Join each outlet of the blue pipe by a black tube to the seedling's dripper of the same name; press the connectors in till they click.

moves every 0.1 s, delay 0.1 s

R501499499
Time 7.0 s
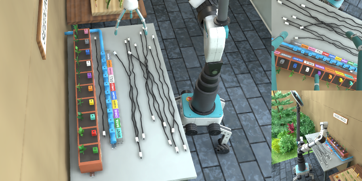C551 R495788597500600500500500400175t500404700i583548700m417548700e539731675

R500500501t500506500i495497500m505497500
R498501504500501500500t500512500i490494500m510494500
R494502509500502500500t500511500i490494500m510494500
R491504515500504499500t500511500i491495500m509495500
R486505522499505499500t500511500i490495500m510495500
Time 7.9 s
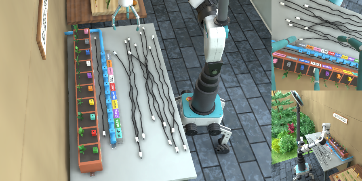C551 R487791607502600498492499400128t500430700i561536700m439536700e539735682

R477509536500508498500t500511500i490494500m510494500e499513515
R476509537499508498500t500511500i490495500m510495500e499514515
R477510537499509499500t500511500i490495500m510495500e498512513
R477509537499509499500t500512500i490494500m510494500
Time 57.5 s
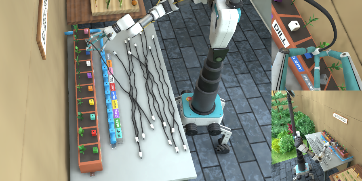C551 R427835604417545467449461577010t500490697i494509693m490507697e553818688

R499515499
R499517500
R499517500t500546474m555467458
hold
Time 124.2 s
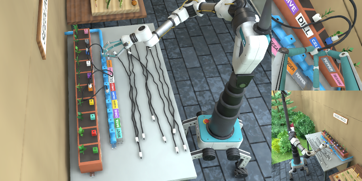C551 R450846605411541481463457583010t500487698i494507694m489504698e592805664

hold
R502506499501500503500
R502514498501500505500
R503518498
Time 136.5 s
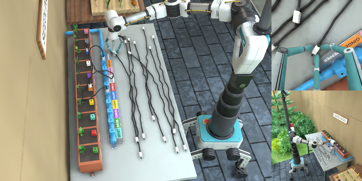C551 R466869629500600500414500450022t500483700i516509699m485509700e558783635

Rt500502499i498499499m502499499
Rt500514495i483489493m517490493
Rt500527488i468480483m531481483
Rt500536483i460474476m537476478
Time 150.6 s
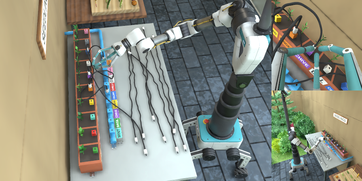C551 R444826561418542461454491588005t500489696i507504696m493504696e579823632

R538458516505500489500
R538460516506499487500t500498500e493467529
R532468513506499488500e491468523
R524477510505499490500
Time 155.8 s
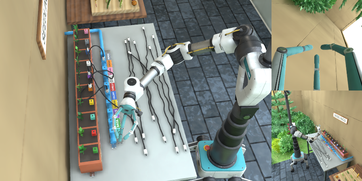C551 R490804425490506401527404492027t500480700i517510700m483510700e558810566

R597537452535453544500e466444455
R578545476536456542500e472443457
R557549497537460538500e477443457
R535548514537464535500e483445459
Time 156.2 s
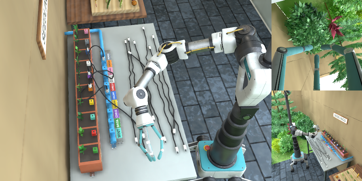C551 R522818411526544414572432487027t500480700i517510700m483510700e547792551

R517543526537469532500e488448462
R501535534535473529500e493453466
R490525537533478526500e496456468
R484516537530482523500e499462473
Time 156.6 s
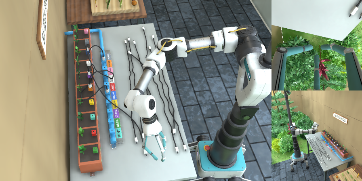C551 R530837421526585455596471501027t500480700i517510700m483510700e542774538

R481509534526486520500e500468476
R482503529522489516500e502475482
R484500523517492512500
R488498516512495509500
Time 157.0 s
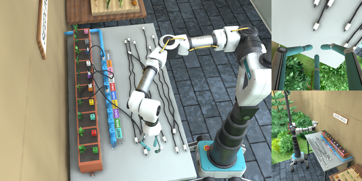C551 R522842438506599491599495515027t500480700i517510700m483510700e541762530

R493498509507497505500
hold
R500499500501500501500
R501500499
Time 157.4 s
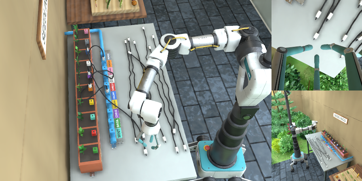C551 R518842442500600500598500518027t500480700i517510700m483510700e542758527

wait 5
R501500499
hold
hold
R500506501
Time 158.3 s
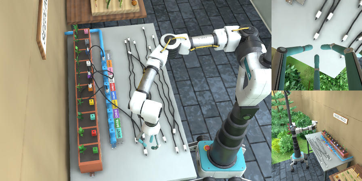C551 R518842442500600500598500518027t500480700i517510700m483510700e542758527

R499513502
R498524504501501500500
R496531505
R496536506500501500500
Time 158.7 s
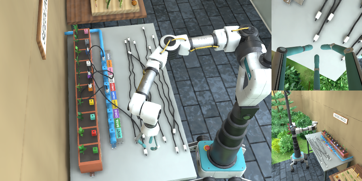C551 R518846443500600500598500518027t500480700i517510700m483510700e542761528

R496536506500501500500
R496535506
R497533505500501500500
R498529503
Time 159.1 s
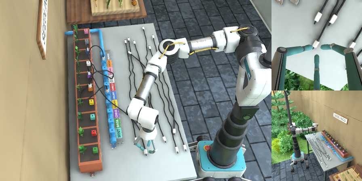C551 R516859445500600500599500516027t500480700i517510700m483510700e542768528

R499524502
R500518500
R501512499500500501500
R501507499
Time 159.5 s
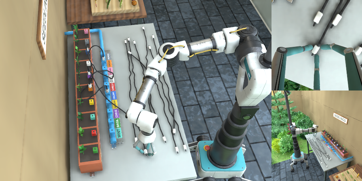C551 R515869446501600500599499516027t500480700i517510700m483510700e543773528

hold
hold
R501499500
R501497500t500503500i497499500m502499500
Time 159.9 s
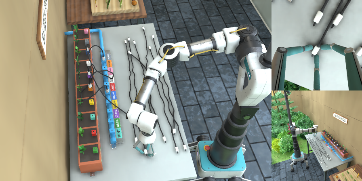C551 R515869446500600500599500516027t500480700i517510699m483510700e543774528

Rt500505500i496498500m504497500
R501497499t500505500i495497500m505497500
Rt500501500i496497500m505497500
Rt500507498i492495497m508495497
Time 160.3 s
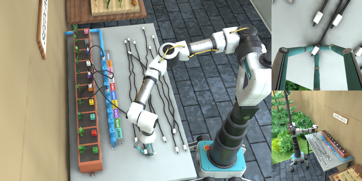C551 R515869446500600500599500516020t500483700i514508700m487508700e543773528

Rt500521491i476486488m522486489
Rt500534485i465478480m534479480
Rt500536483i470476481m531476480
Ri473475482m529475481
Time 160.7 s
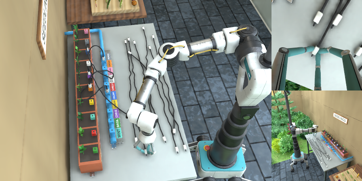C551 R515869446500600500599500516007t500487698i503507696m495507697e543773528

Rt500533486i469476480m533476479
Rt500532486
hold
R501500500499500500500
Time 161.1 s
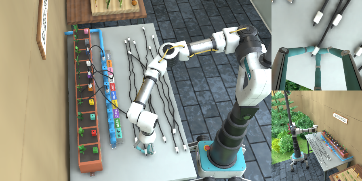C551 R515869446500600500599500516007t500487698i503508696m496507697e543773528

R500501501493499499500
R500502503486497498500
R500502505480494498500
R500502506478490499500
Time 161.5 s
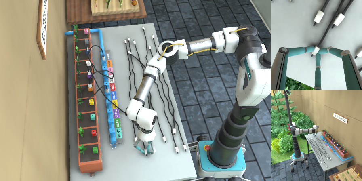C551 R515869446502599490598500518007t500487698i503508696m496507697e542775533

R500503506478486500500
R500504505478483502500
R500505505477479505500
R500506504477476508500
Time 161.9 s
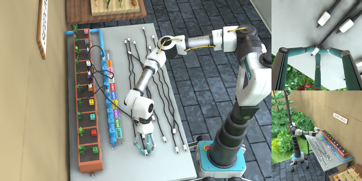C551 R515869446506593464594507534007t500487698i502508696m495507697e544783551

R500507504476473512500
R500508503476470515500
R500508504475468520500
R500508503476469523500
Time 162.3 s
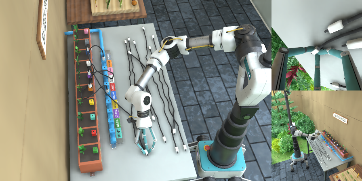C551 R515870447509580441576533557007t500487698i499508695m493506697e550796565

R499506502482478518500
R500501500i478477483m538479477
R500491498i482478486m540481477
R501480498
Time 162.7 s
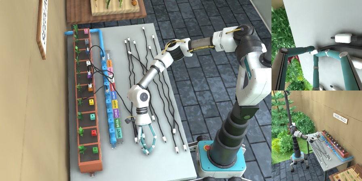C551 R515870447511570429553556564010t500487698i494506693m489504698e557806570

R501470498i479478484m540480477
R501468499
R501478499
R501489499
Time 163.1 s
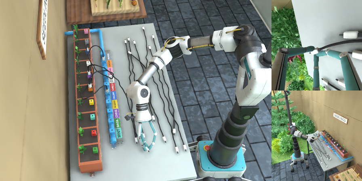C551 R515860447511569429552557563010t500487698i494507694m489504698e556803572

hold
hold
hold
R499494502501500501500
R497487504503500502500
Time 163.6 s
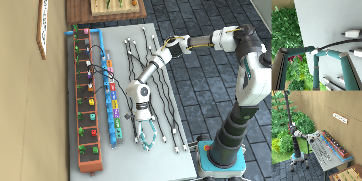C551 R515859447511569429552557564010t500487698i494507694m489504698e555802572

R493475509506499505500m541480476
R490465512509499507500
R486454516512499509500
R484448519514499510500
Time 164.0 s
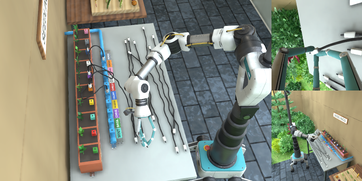C551 R512852450508574433549555567010t500487698i494507694m490504698e553795574

R482444522516498511500
R481444523516498512500
R477445525516499512500
R474448527517499512500
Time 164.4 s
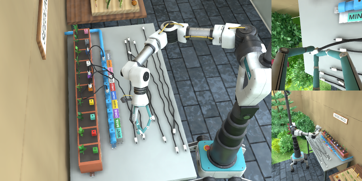C551 R505834458498585447541549577010t500487698i494507694m490504698e548776575

R469450531518499513500t500531486m542481475
R465452534518498513500
R462454536518498514500
R461454537518498513500
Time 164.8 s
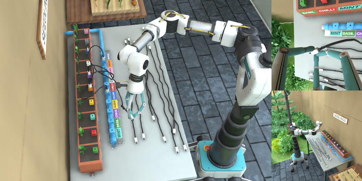C551 R493817470485592465533538586010t500487698i494507694m490504698e546758574

R460455537518499514500
R460455537518499514500
R461456537518499514500
R461457536518499514500
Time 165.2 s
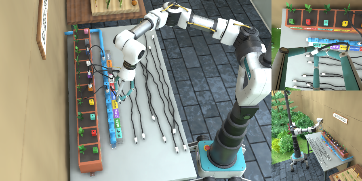C551 R477801485470594485526524594010t500487698i494507694m490504698e546744571

R464463535518499514500t500530487
R468472532518499514500e505476493
R477491525518498514500e504484496
R487512518518498514500e501492496
